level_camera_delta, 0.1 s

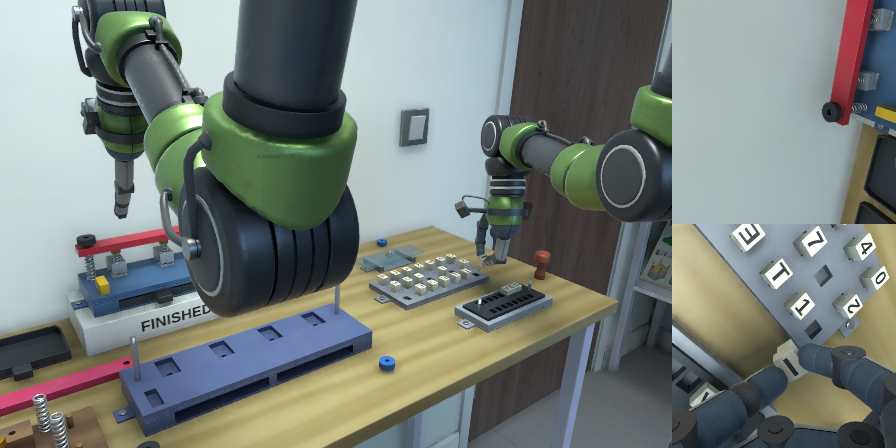R 299 395 932, -1 92 39, -3 -39 92, 0, tips 0 -7 143, 12 16 146, -12 -22 98. L -312 168 724, -48 55 68, 32 83 -45, 126, tips 0 75 145, 12 -74 147, -12 -74 147. Base. Camera 471, 1 34 94, 100 -2 0

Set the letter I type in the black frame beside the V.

R500500477504560501500t500505498i500489496m500500500 L500500500 B500500500
